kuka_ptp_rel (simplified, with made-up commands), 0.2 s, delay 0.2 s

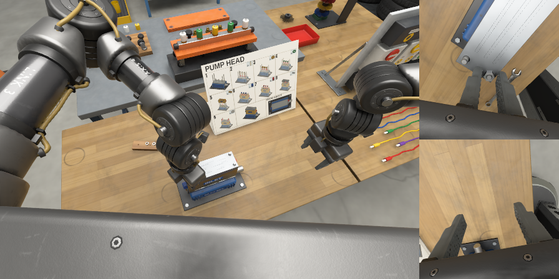R joints 94 47 -119 126 -66 -12 52, 398 -310 184, 0 1 -100, -92 -39 -1, 68. L joints 90 1 -116 131 -70 -16 -7, 305 76 178, 0 0 -100, -70 -72 0, 21. Torso joints 873. Base. Head 3 60. Camera 116 3 752, 50 2 -87, 5 -100 0

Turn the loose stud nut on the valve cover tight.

R: PTP_REL {A1 -0.04, A2 -0.11, A3 0.01, A4 -0.06, A5 0.00, A6 0.00, A7 0.05}
L: PTP_REL {A1 -0.36, A2 0.34, A3 0.48, A4 0.07, A5 -0.59, A6 -0.10, A7 25.63}
